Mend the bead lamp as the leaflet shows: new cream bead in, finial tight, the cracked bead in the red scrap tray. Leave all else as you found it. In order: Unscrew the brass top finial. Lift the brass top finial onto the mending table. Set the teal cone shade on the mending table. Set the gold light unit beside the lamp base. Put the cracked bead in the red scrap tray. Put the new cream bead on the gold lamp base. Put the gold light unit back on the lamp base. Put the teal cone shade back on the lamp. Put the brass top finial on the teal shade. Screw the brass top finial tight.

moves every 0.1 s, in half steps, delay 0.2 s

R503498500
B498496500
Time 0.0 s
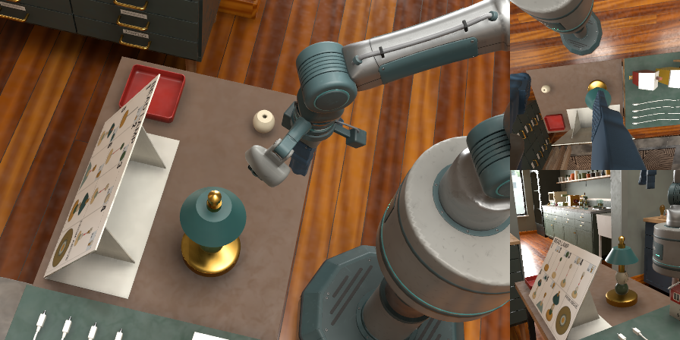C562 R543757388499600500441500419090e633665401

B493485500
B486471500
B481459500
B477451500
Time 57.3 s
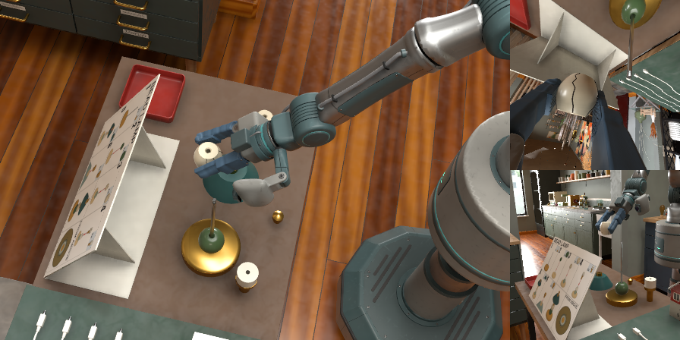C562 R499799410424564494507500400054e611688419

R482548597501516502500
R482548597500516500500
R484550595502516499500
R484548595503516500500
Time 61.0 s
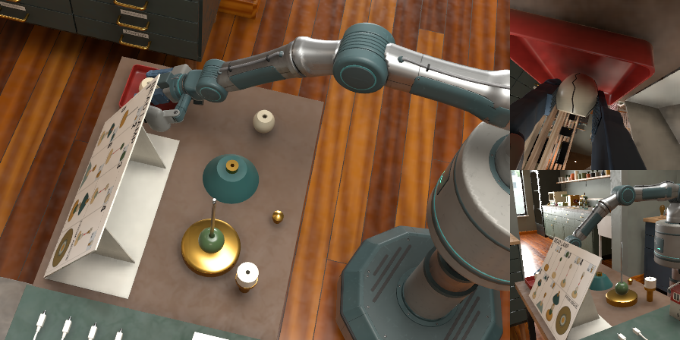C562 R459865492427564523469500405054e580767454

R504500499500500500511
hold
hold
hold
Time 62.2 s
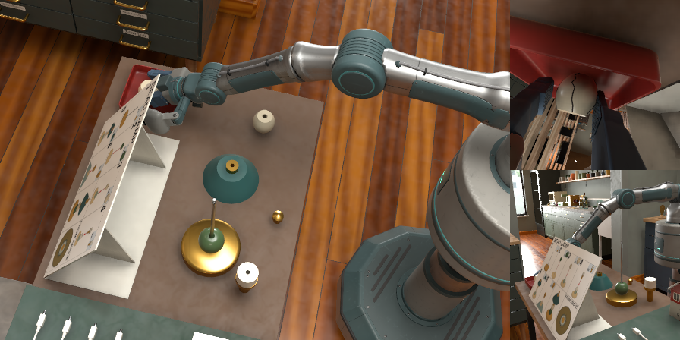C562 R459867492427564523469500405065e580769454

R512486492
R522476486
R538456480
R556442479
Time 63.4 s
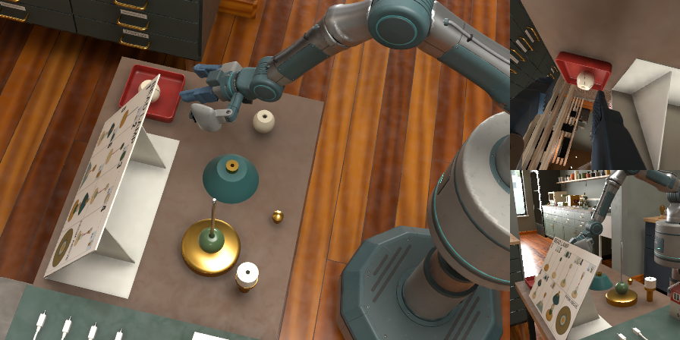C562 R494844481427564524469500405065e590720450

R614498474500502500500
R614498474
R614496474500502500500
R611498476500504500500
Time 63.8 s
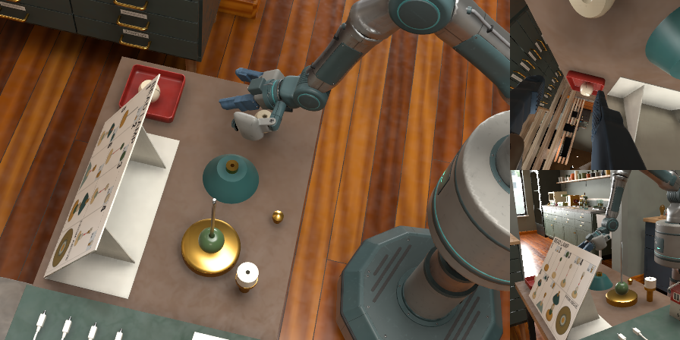C562 R521843475427564525468500405076e595711450

R592506479
R568516484
R530532495
R500538506
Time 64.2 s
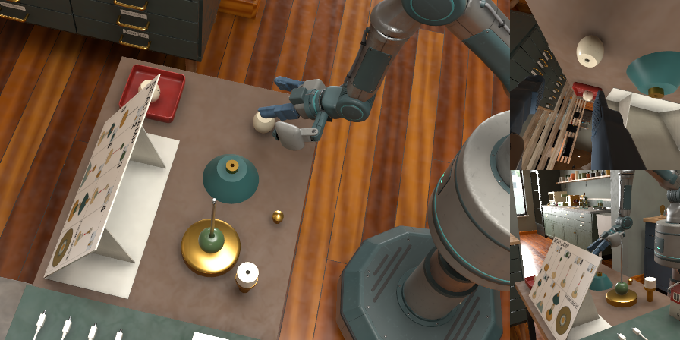C562 R539844471427564526467500406076e597709451

R488532508
R493516504500502500500
R498504501
hold
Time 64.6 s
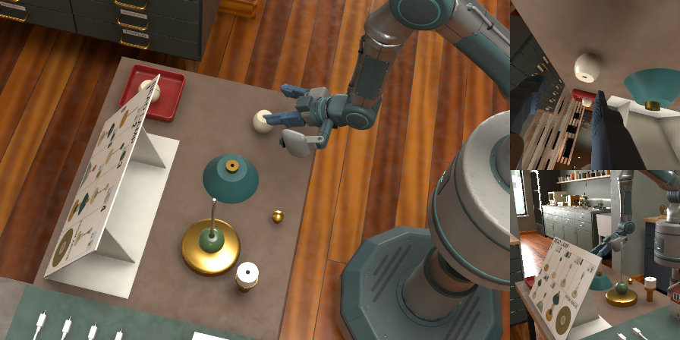C562 R539851472428564526466500406076e594715452

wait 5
R501496502
hold
hold
R502498499
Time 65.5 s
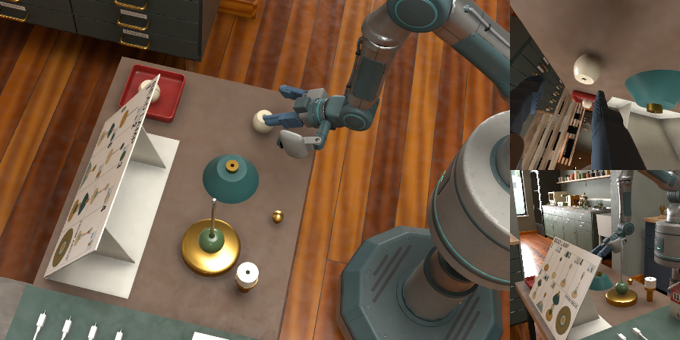C562 R539851472428564527466500406076e594716452

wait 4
R493514501500498500500
R484530500
R480542504
R481544506
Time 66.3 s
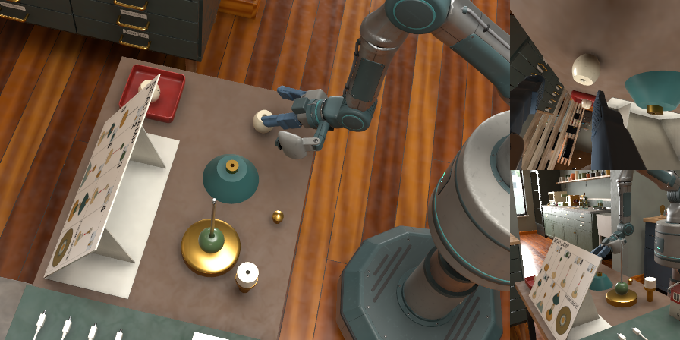C562 R537855472428564526467500406076e592719453

R482546507
R484542506
R488530508
R497516508
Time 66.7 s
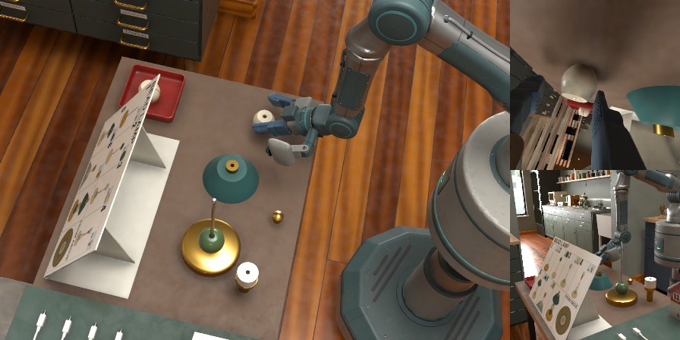C562 R532866473428564526467500406076e587729454

R501506507
R503500503
hold
R503496500500500500470
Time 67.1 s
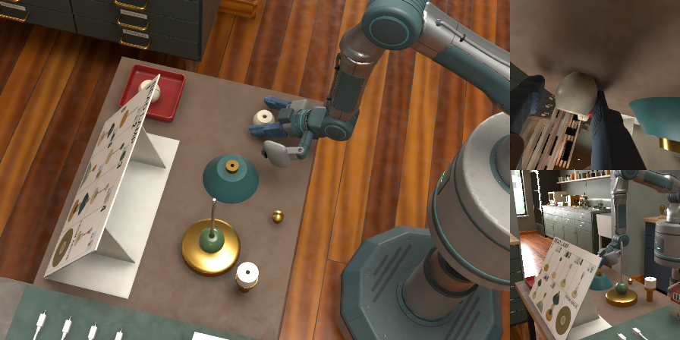C562 R531868475428564526467500406076e587732455

hold
hold
hold
hold
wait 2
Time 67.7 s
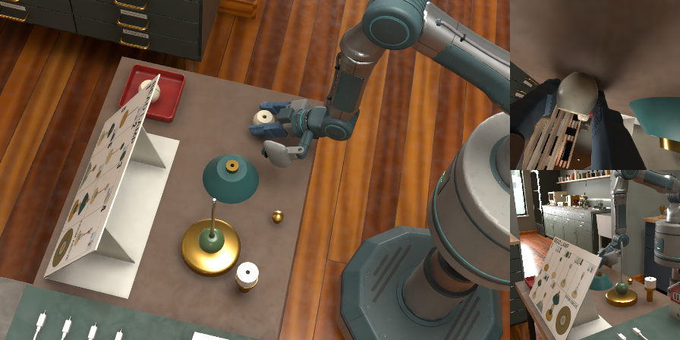C562 R531867475428564526467501406054e587732455

hold
R502474499
R499446493
R492422472500496500500
R486414449500490500500
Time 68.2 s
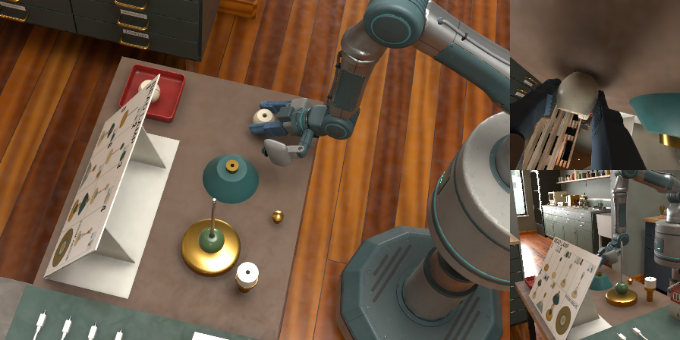C562 R531861473428564526467500406054e588727454

R477418430500486500500
R472426418500484500500
R471430414500482500500
R473430413498482501500
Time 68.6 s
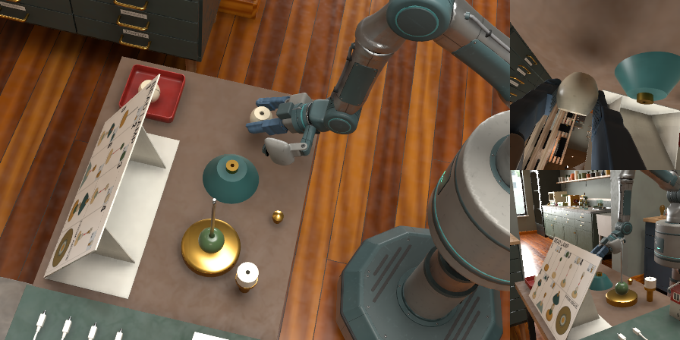C562 R527846460426564520475500403054e593712443

R473430416498482501500
R473430416500482500500
R473430416500482500500
R473428413500484500500
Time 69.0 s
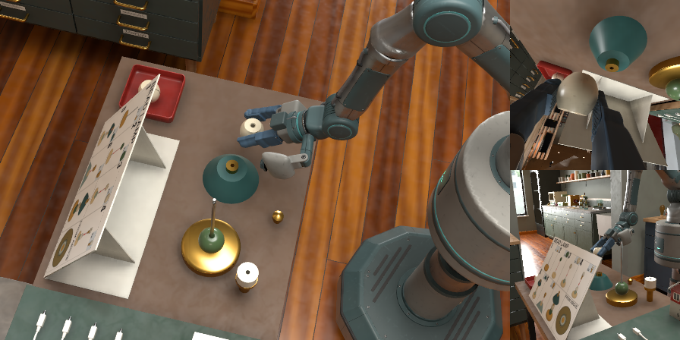C562 R521832442424564510487500401054e600700432

R474430414498484501500
R474430414498482501500
R473430416500482500500
R473428416500484500500
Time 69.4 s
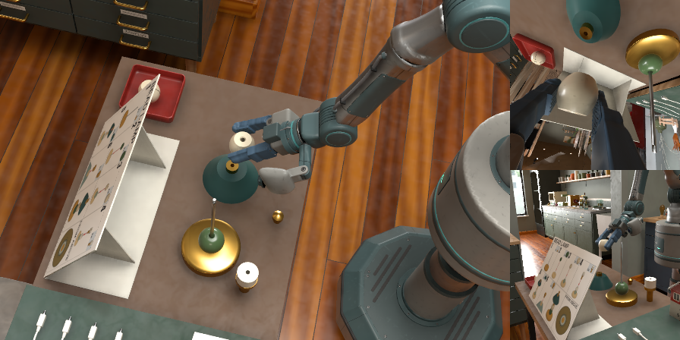C562 R516818423423564501499500400054e607691423

R474428414498484501500
R474430414498484501500
R473430416500486500500
R474432417500486500500
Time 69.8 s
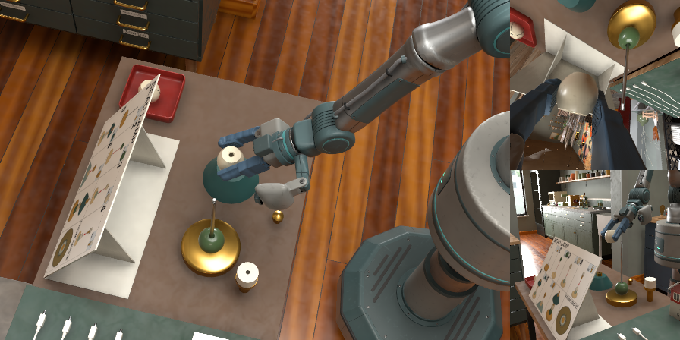C562 R510804405424564492510500401054e615685416

R479450426500488500500
R483472441498490501500
R492506462498492501500
R499528483
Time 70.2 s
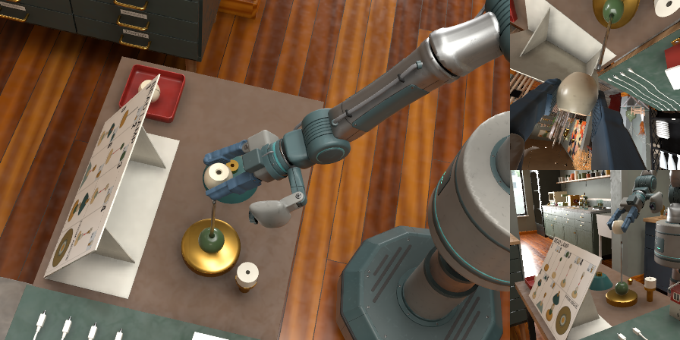C562 R505794389425565486519500402054e618683411

R502528496
R504516499501500502500
R504504502
hold
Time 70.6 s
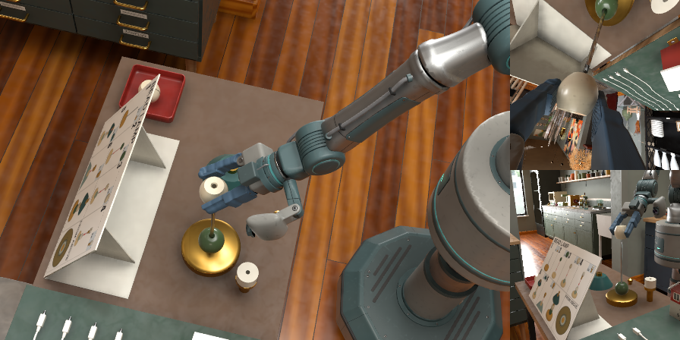C562 R504799387425564484521500402054e614686410

hold
R503496500
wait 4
R503498500
R503502500
R503504500
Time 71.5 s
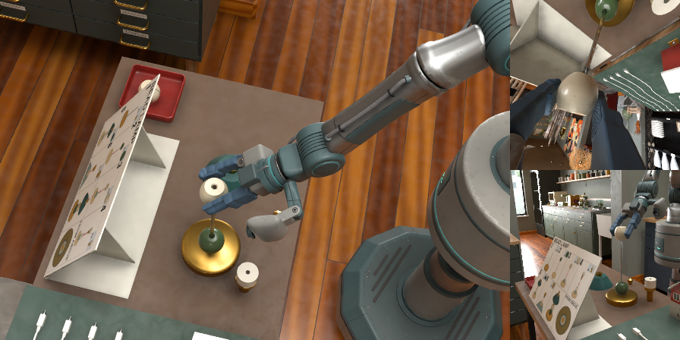C562 R504800387425564484520500402054e614687409

R506506500
R506506500
R503506500
R503506500
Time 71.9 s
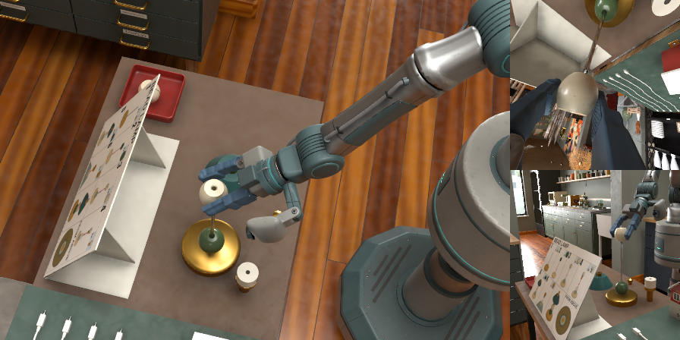C562 R504802387425564484520500402054e613688409

R503506500
R503512500
R501508502
R503506500
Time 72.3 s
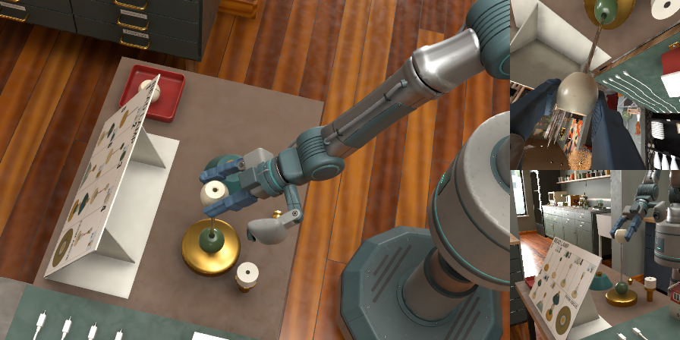C562 R504804387425564484520500402054e612689409

R503504500
R503504500
hold
hold
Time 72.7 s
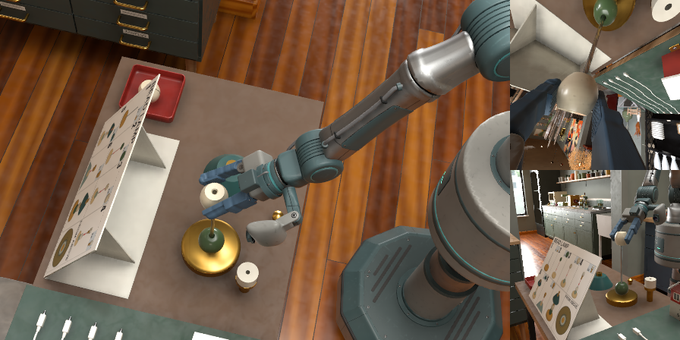C562 R504805387425564485520500402054e611689409

hold
hold
hold
R503498500
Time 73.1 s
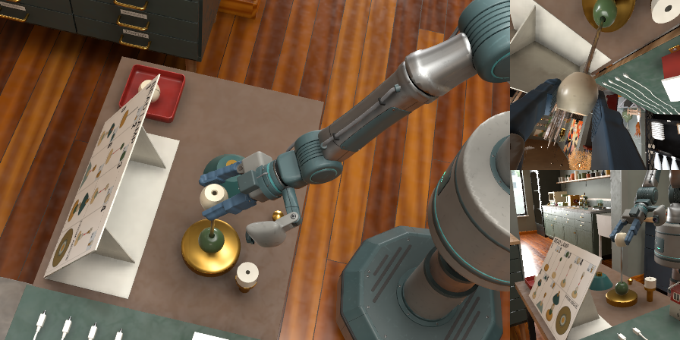C562 R504806387425564484520500402054e610690409

R503500500
hold
R503498500
hold
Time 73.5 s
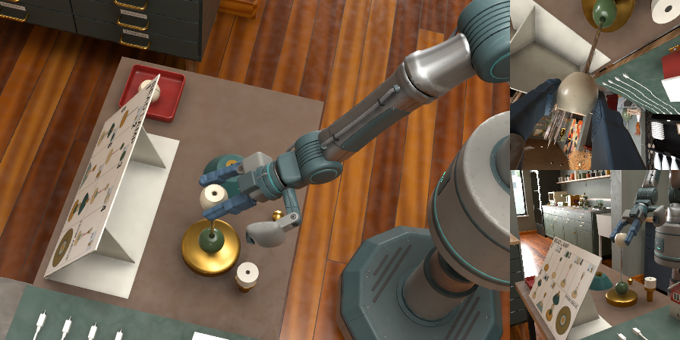C562 R504807387425564484520500402054e610690409

hold
R503516500
R503538500
R503556500
R503560500
R503566500
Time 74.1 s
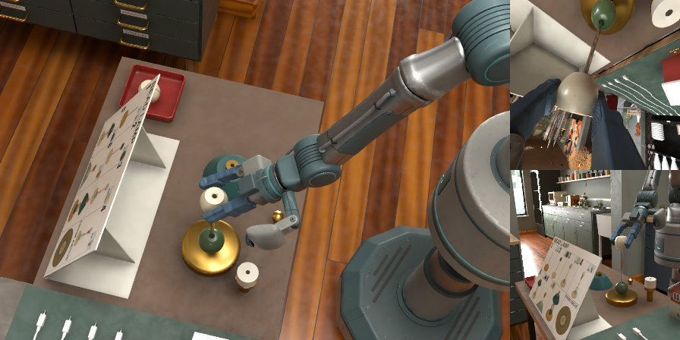C562 R504813387425564484520500402054e605694408

R503566500
R503566500
R503564500
R503564500
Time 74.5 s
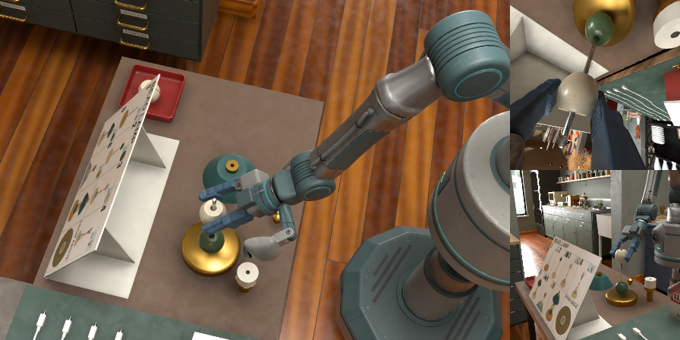C562 R504829387425564484520500402054e597704406

R503562500
R503552500
R503538500
R503522500
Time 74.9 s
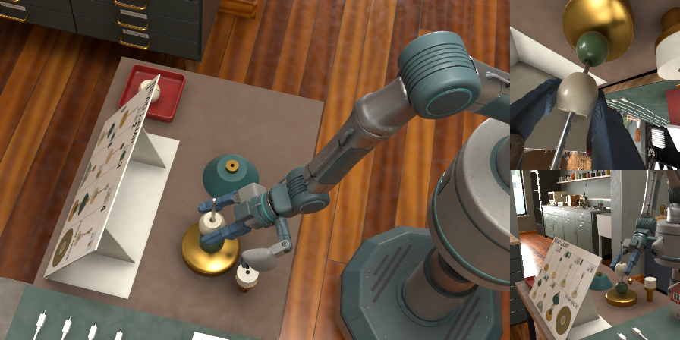C562 R504843387425564484521500402054e590714405

R503512500
hold
R503498500500500500522
R503498500
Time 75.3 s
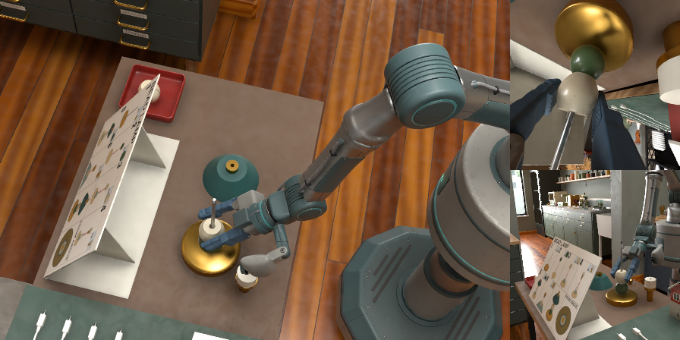C562 R504847387425564484520500402054e589718404

hold
hold
hold
hold
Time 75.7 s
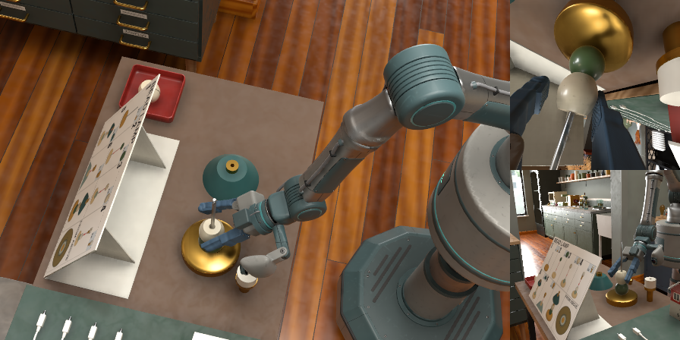C562 R504847386425564484520500402076e589718404

R513488500
R524476498
R541458502500498500500
R555446506502498496500
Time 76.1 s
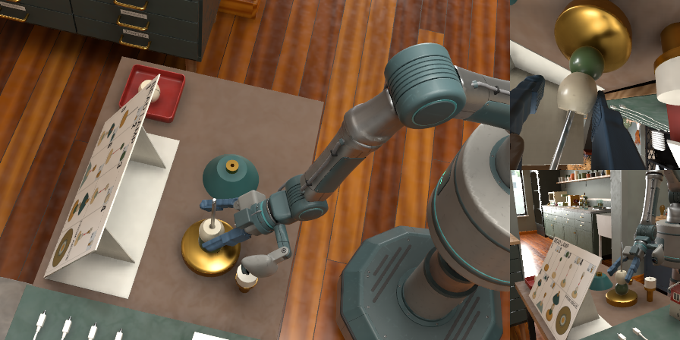C562 R506845386425564484521500402076e590715404

R557446496503498485500
R551458480505496472500
R538474470507494465500
R528484465507492462486
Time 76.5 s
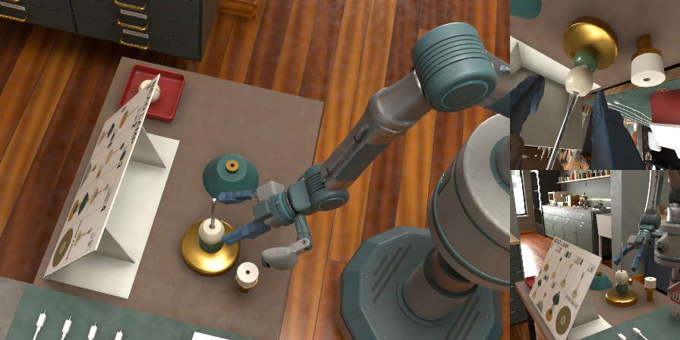C562 R518835385434574484523500403076e599702404

R524490464509492461500
R521490466512494461500
R521490463510494462500
R523492462510492462500
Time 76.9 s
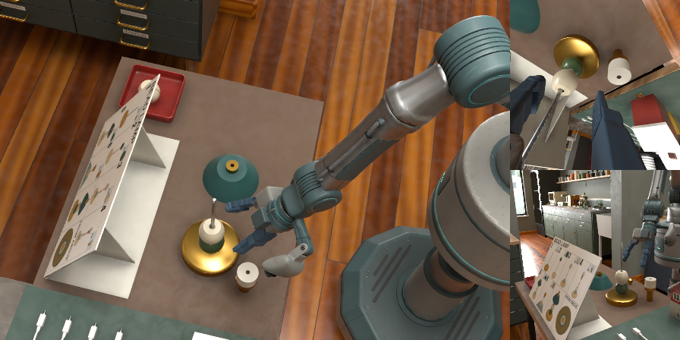C562 R522833379455588487527500404062e604698402

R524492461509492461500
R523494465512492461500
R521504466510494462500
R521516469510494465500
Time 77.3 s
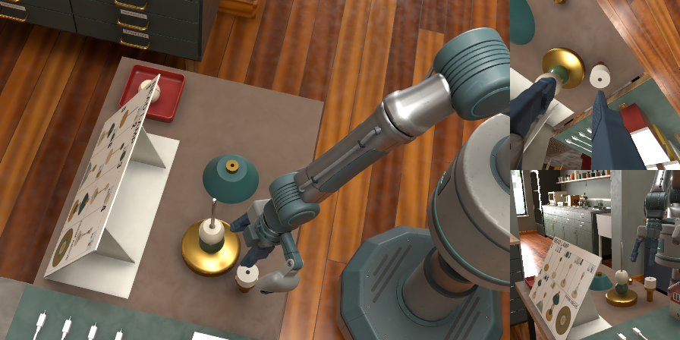C562 R527832371481598494532500405062e602701397

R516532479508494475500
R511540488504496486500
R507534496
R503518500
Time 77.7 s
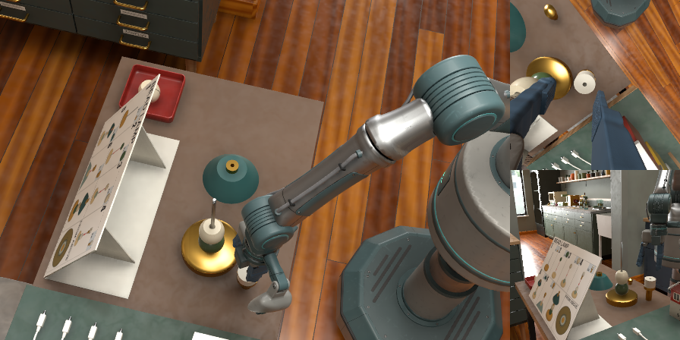C562 R530839366500600500536500407062e596711392

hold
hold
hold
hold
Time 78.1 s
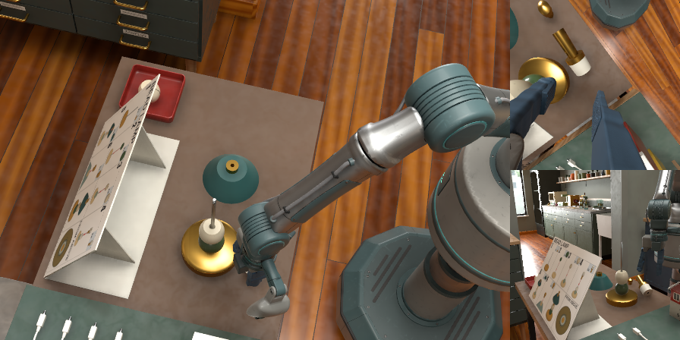C562 R530841366500600500536500407062e595712391

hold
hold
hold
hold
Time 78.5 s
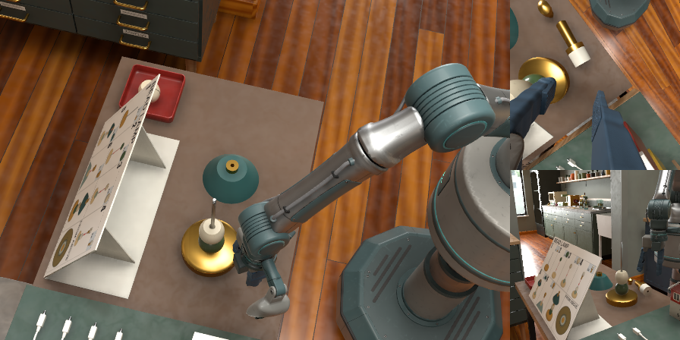C562 R530841366500600500536500407062e595712391

R512508508505486490492
R521518516508470482500
R524524519512462480500
R525522520512458480500
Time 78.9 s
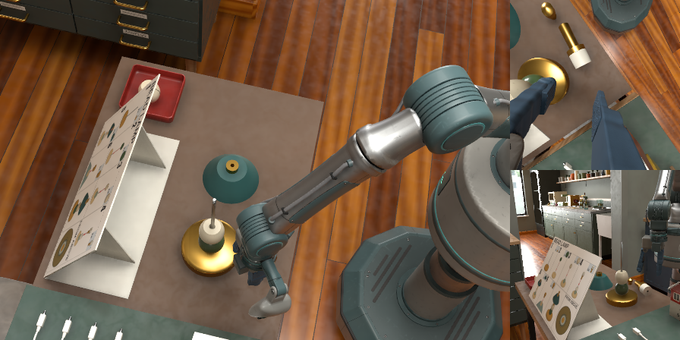C562 R532844368506600503545500411060e594715391

R528524521514458480500
R527524522516458481500
R524522522517460483500
R524522522518460484500
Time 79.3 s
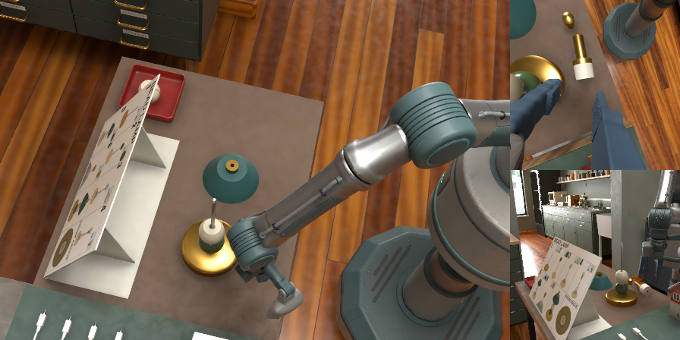C562 R536849372517597517570500429054e591723388

R521520522518462487500
R520518520517466489500
R515512514513476491500
R509508508509484495500
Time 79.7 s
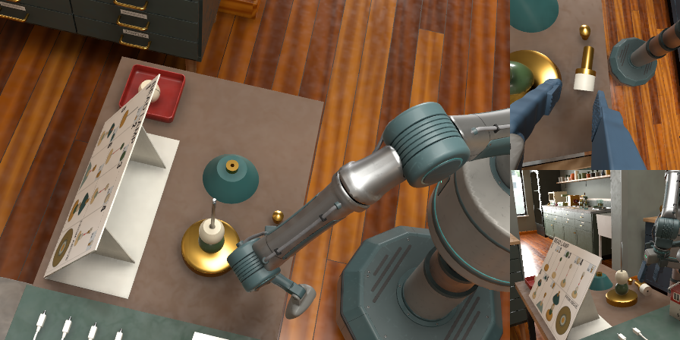C562 R540854377519592535587500451054e590729383

R507502505504492499500
hold
hold
hold
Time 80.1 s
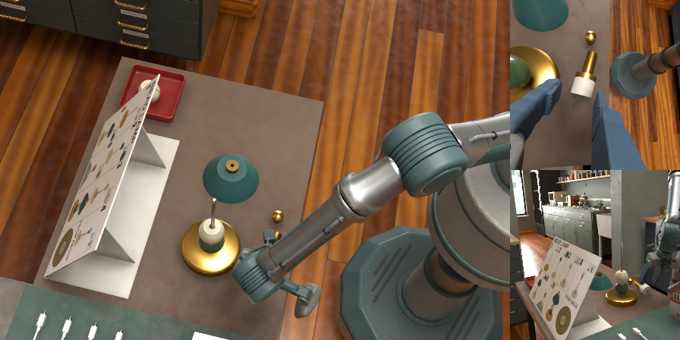C562 R541855378519590540591500458054e590730381

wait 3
R504512505
R506528508498498501500
R506538510
R506538510498498501500
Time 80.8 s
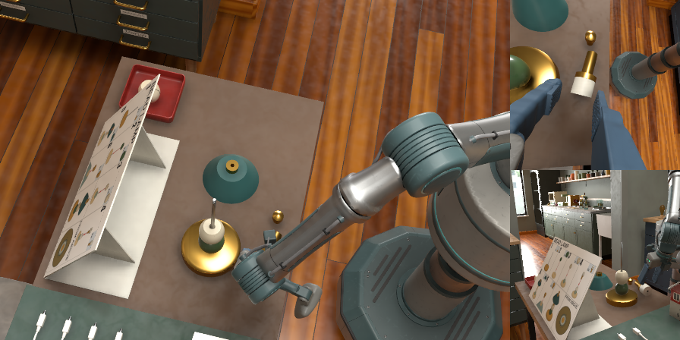C562 R541858378519590540591500458054e589732381

R508540509
R508538509
R504526507
R500514506500500500480
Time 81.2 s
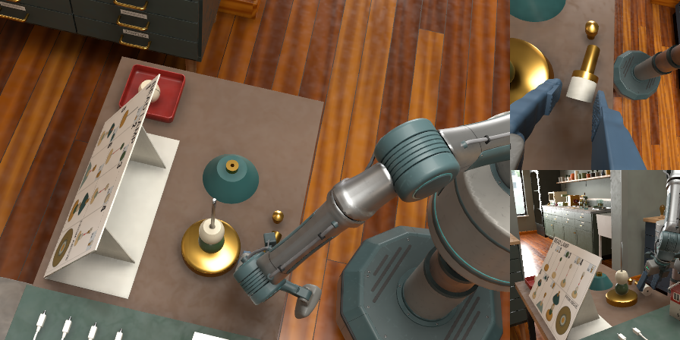C562 R542867380518590539591500459054e587737381

R498504504
R500500503
hold
hold
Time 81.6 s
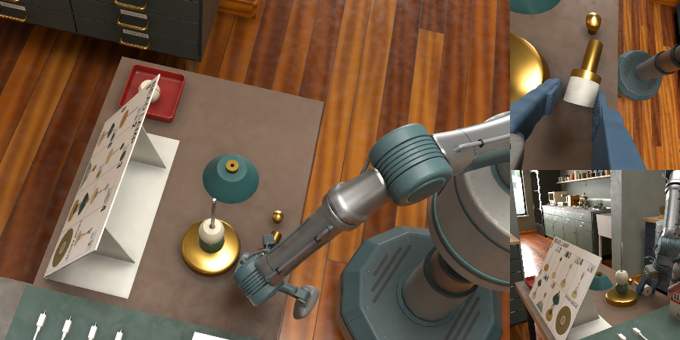C562 R542870381518590539591500459044e587739382

hold
hold
R501474502498504501500
R501448502498510501500
R500422500495518504500
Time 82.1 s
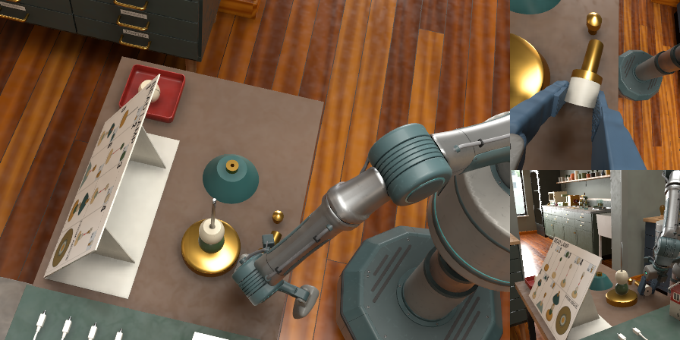C562 R542870381518590539591500458042e587738382

R499412498492526506500
R496406498487536509500
R494408500483542511500
R490408501483542514500
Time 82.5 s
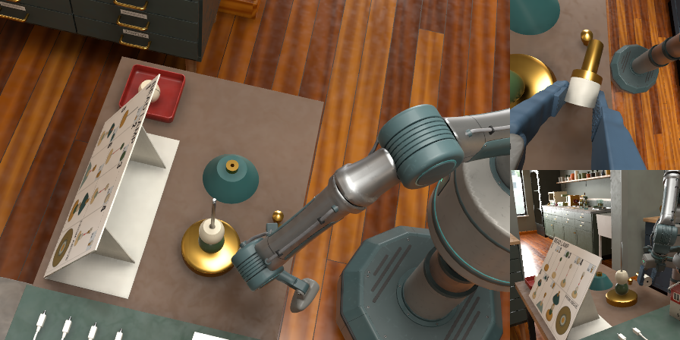C562 R541852381520593529581501442042e590724388

R490408501485542516500
R489410499486544520500
R490410501487544522500
R486410502488540523500
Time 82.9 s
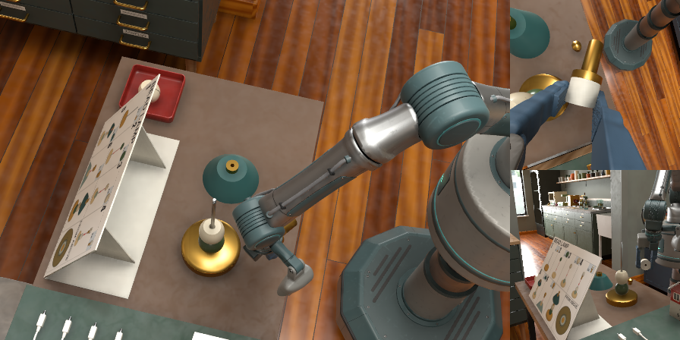C562 R539835381517598514562500422042e597707396

R483412504488536526500
R477418507486530533500
R471422509486524539500
R465428511487518543500
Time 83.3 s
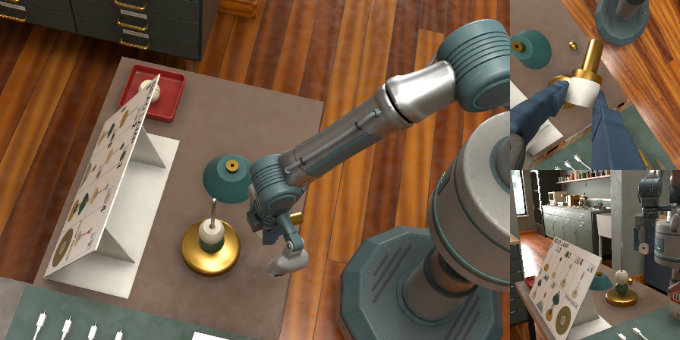C562 R535817382500600501537500407042e609692403

R462434511489512546500
R461438513491508547500
R461442513491504547500
R462442514489504549500
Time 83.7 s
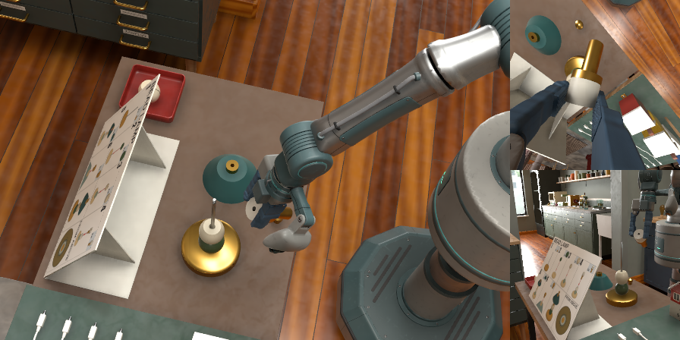C562 R527803383469595492525500403042e621682408

R462442514489504549500
R463442516492504549500
R462442514492504549500
R462442514490504550500
